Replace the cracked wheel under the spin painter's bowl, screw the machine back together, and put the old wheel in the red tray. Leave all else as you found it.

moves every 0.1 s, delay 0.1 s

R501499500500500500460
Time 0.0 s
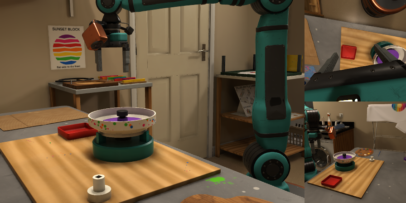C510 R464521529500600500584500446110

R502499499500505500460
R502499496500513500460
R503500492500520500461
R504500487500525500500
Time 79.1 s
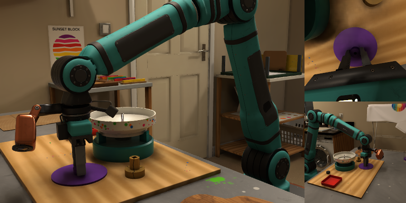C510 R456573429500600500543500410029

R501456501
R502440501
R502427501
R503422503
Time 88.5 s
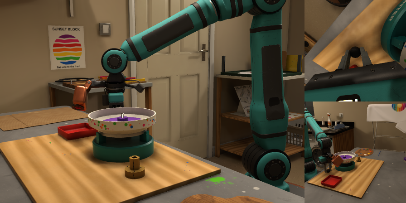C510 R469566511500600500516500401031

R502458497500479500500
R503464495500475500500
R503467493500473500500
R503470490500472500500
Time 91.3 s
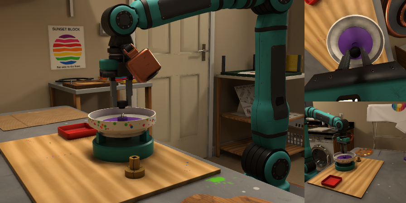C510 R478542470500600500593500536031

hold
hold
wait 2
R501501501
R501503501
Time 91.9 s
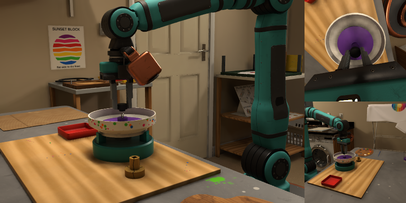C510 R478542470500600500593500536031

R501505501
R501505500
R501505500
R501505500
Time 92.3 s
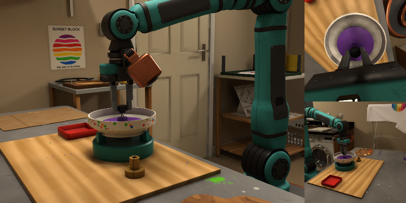C510 R478544470500600500593500536031

R501506500
R501506500
hold
hold
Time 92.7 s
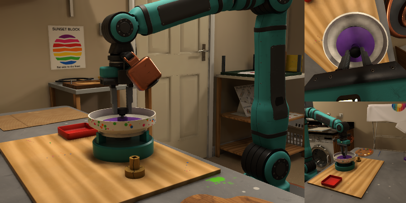C510 R478546470500600500593500536031

hold
R501500501500522500500
R501500501500544500500
R501500501500565500500
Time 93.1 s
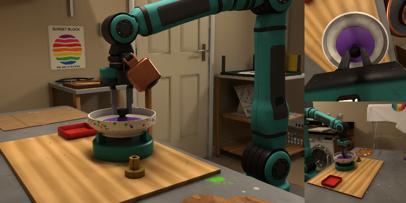C510 R478546470500600500599500515031

R501500501500573501500
R501500501500577501500
R501500501500575501500
R501500501500563500500
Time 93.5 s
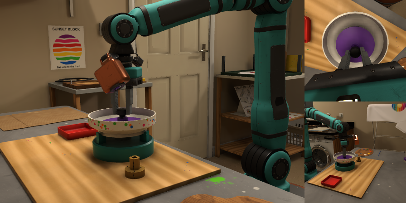C510 R478546470500600500587500450031

R501500501500549500500
R501500501500537500500
R500500501500530501500
R500500501500527501500
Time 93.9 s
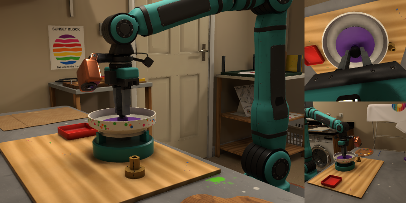C510 R478546470500600500555500417031

R500500501500529500500
R500500501500541500500
R500500501500556500500
R500500501500568500500
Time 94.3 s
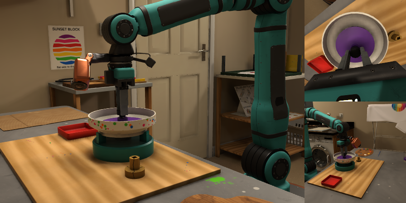C510 R478546469500600500521500402031

R500500501501574500500
R500500501501577500500
R500500501501578500500
R500500501501578500500
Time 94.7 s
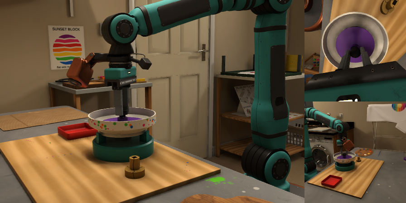C510 R478546469500600499448500415031

R500500501501578500500
R501500501501578500500
R501500501501578500500
R501500501501578500500
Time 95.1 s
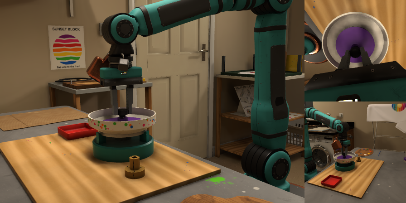C510 R478546469500600500403500478031

R501500501500578500500
R501500501500578500500
R501500501500574500500
R501500501500556500500
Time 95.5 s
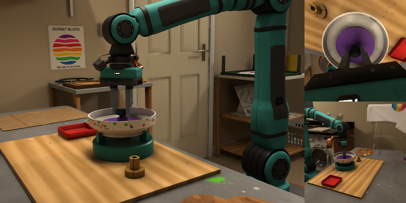C510 R478546469500600500416500554031

hold
R501500501500516500500
hold
hold
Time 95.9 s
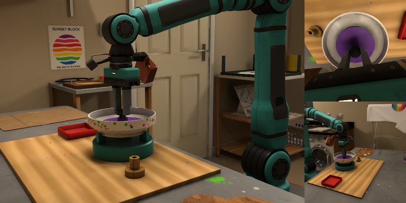C510 R478546469500600500435500576031

hold
hold
R501499500
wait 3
R501499500500500500510
hold
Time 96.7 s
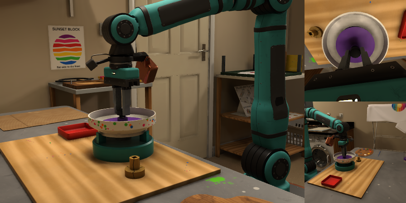C510 R478546469500600500435500576039

hold
hold
R501498501500498500500
R501499501500482500500
R501499501500459500500
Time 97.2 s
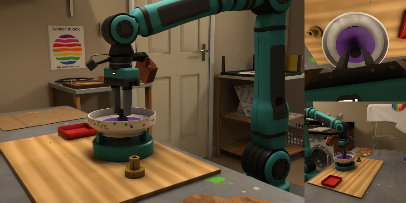C510 R478546469500600500433500574041

R501500501500439500500
R502499501500427500500
R502499501500423500500
R502498501500421500500
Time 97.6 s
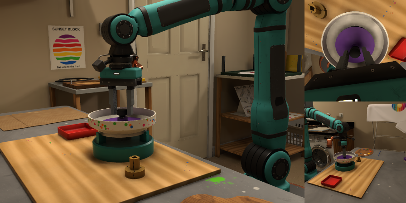C510 R478547470500600500402500518041

R501498500500420500500
R501498500500420501500
R501498500500420501500
R501498500500420501500
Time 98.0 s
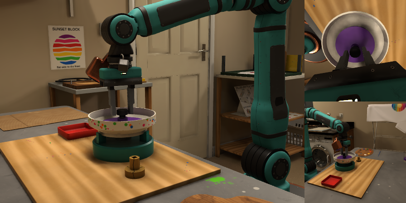C510 R478546470500600500427500432041

R501498500500420500500
R501499500500420500500
R501499501500420500500
R502499501500420500500
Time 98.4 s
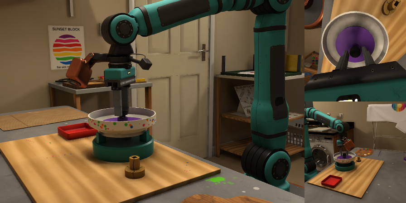C510 R478546470500600501500501400041

R502498501500420500500
R501498500500420500500
R501499500499420500500
R501499500499420500500
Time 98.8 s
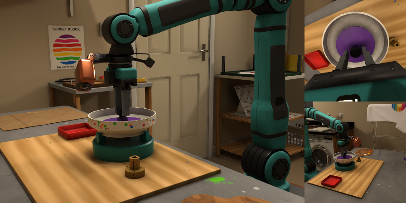C510 R478546470500600501566501425041

R501499501500420500500
R501499501500420500500
R501499500500420500500
R501499500500420499500
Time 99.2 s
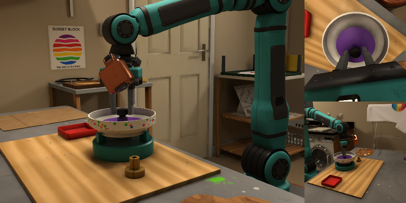C510 R478546470499600500600501497041

R501498500500420499500
R501498500501420500500
R501498500500420500500
R501499500500420500500
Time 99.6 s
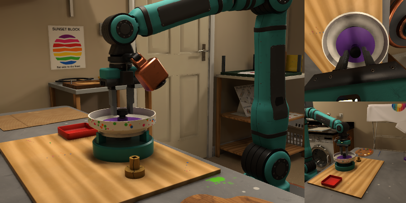C510 R478546470500600500562500578041

R501499500500420500500
R501499500501422500500
R501499500501439500500
R502499501501461500500
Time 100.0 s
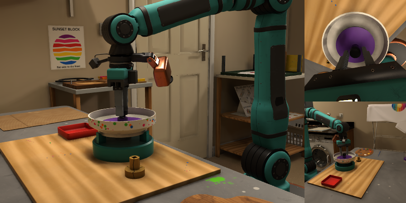C510 R478546470500600500498500600041

hold
hold
R501498500
hold
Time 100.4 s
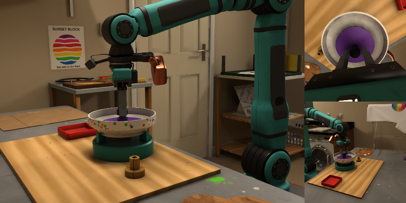C510 R478546470500600500482500598041

R501498500500500500486
hold
hold
hold
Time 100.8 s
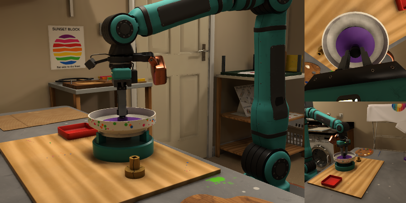C510 R478546469500600500482500598031

R501499501500502500500
R501499501500519500495
R501499501500541500500
R501499501500561500500
R501499501500573500500
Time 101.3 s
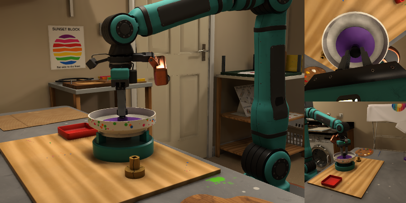C510 R478546469500600500511500599031

R501499501500578501500
R501499501500580501500
R501499501500581501500
R501499501500581501500
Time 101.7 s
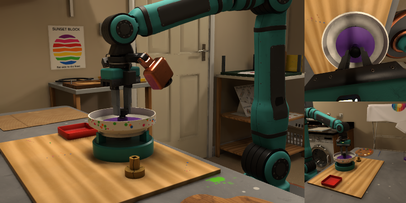C510 R478546470500600500579500561031

R501499501499581501500
R501499501500580501500
R501499501500580501500
R501499500500580501500
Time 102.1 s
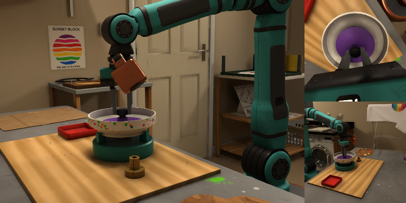C510 R478546470501600500599500483031

R501499501500580501500
R501499501500580501500
R501499501500580501500
R500499501500580501500
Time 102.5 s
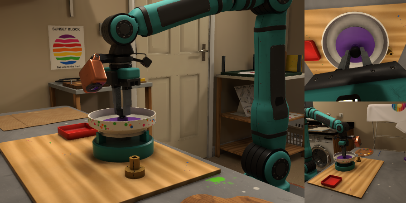C510 R478546470501600500555499416031

R500499501500580501500
R500499501501580501500
R500499501501580500500
R500499501501580500500
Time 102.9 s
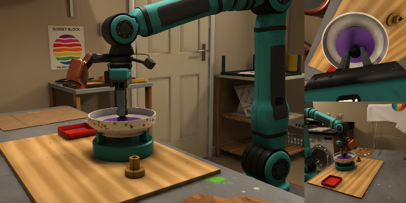C510 R478546469500600499466500406031

R500499501501580500500
R500499501501580500500
R501499501501580500500
R501499501501580500500
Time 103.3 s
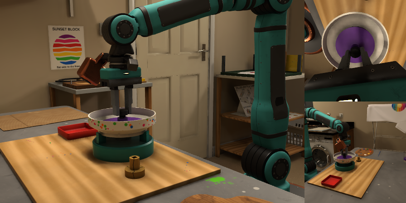C510 R478546469500600499412500452031

R501499501501580500500
R501499501500580500500
R501499501500580500500
R501499501500578500500
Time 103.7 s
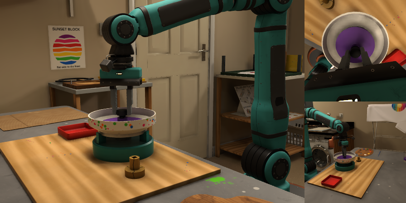C510 R478546469500600500409500541031

R501499501500561500500
R501499501500539500500
hold
hold
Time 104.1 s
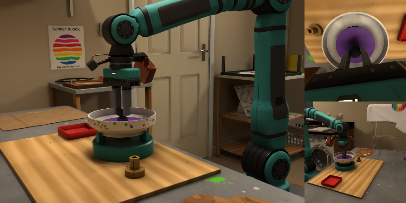C510 R478546469500600500434500575031

hold
hold
R501499501500500500510
hold
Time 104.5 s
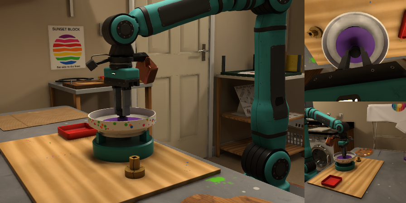C510 R478547469500600500435500576034

hold
hold
R501499500500498500500
R501499500500481500500
R501499500500459500500
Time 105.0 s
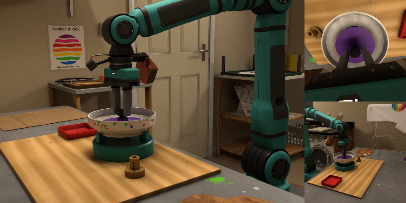C510 R478547470500600500435500576041

R501499501500438500500
R502499501500427500500
R502498501500422500500
R502498500500421500500
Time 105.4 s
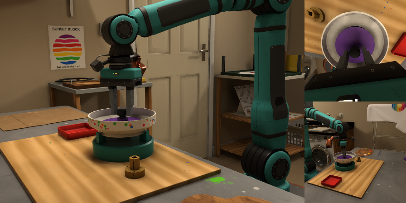C510 R478547470500600500402500518041

R501498500500420501500
R501499500500420501500
R501499500500420501500
R501499500500420501500
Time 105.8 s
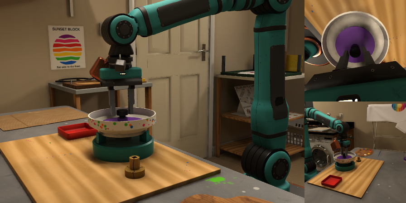C510 R478547470500600500414500448041

R501499500500420500500
R501499500500420500500
R501498501500420500500
R502498501500420500500
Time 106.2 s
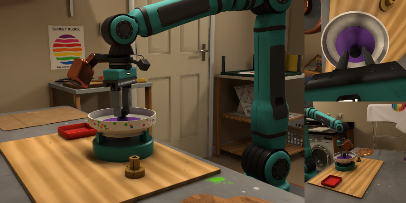C510 R478547470500600500480500402041

R502498501500420500500
R502499500500420500500
R501499500500420500500
R501499500499420500500
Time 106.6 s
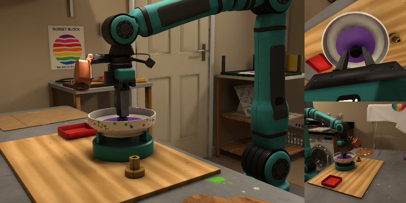C510 R478547470500600501558501419041

R501499501499420500500
R501499501500420500500
R501499500500420500500
R501498500500420500500
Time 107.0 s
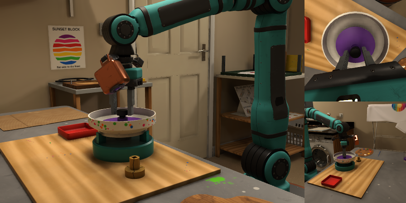C510 R478547470500600500599500487041

R501498500500421499500
R501498500500421499500
R501499500501420500500
R501499500501420500500
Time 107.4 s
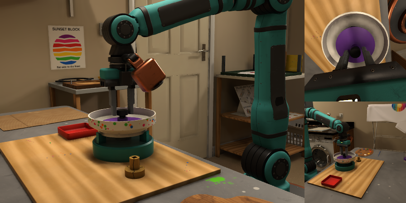C510 R478547470500600500577500564041

R501499500501420500500
R501499500500422500500
R501499500500439500500
R501499501500461500500
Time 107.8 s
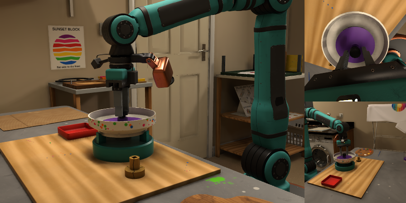C510 R478547470500600500498500600041

hold
hold
hold
hold
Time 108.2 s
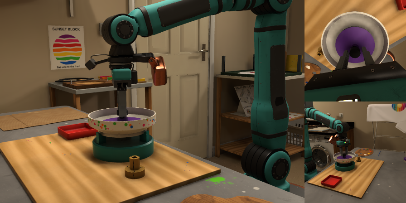C510 R478547470500600500482500598041

R501498500500500500486
hold
hold
hold
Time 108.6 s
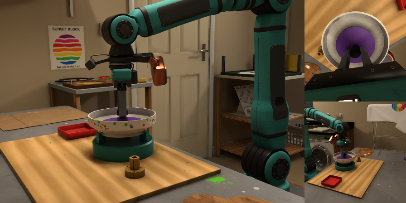C510 R478547469500600500482500598031

R501498501500501500494
R501498501500518500500
R501499501500541500500
R501499501500562500500
R501499501500574500500
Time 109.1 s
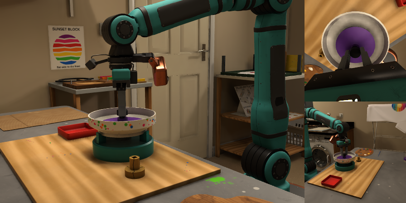C510 R478547469500600500502500600031

R501499501500578500500
R501499501500580500500
R501499501500580500500
R501499501500581500500
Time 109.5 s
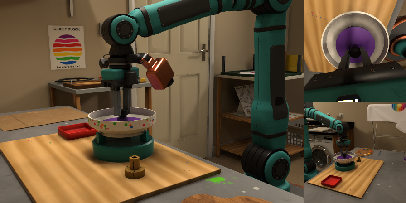C510 R478547470500600500572500569031

R501499501500581500500
R501499501500581500500
R501499501500581500500
R501499501500581500500
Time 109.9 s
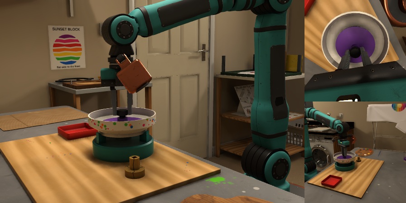C510 R478547470500600500600500494031

R501499501500581500500
R501499501500581500500
R501499501500581500500
R501499501500581500500
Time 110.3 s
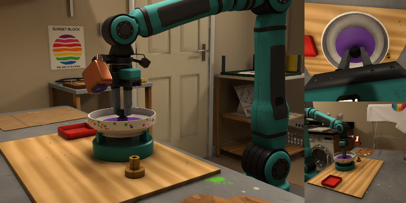C510 R478547470500600500563500423031

R501499501500581500500
R500499501500581500500
R500499501500580500500
R500499501500580500500
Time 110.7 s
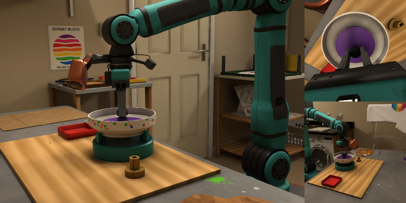C510 R478547469500600500486500401031

R500499501500581501500
R500499501500581501500
R501499501501581500500
R501499501500581500500
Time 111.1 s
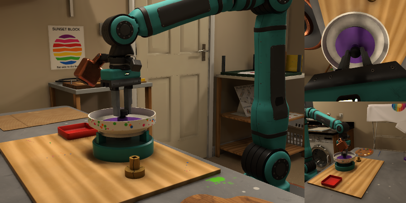C510 R478547469500600500418500442031

R501499501501581500500
R501499501501581500500
R501499501500581500500
R501499501500579500500
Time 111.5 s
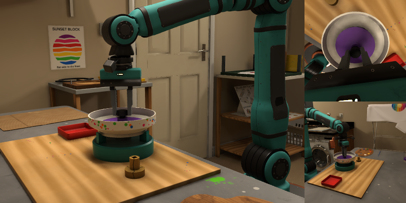C510 R478547469500600500402500521031

R501499501500562500500
R501499501500540500500
hold
hold
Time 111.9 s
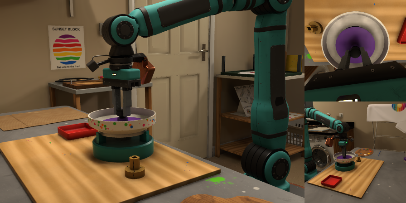C510 R478547469500600500432500574031

hold
hold
R501499501500500500510
hold
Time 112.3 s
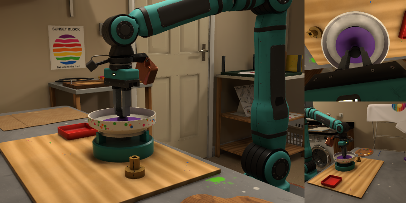C510 R478547469500600500435500576033

R501499501500498500500
R501499500500482500500
R501498500501459500500
R501498500501439500500
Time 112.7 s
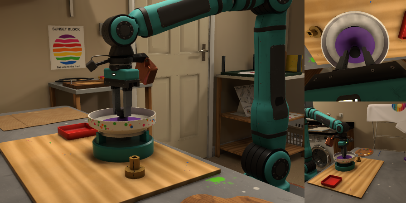C510 R478547470500600500430500572041

R501498500500427500500
R502499500500422500500
R502499501500421500500
R502499501500420501500
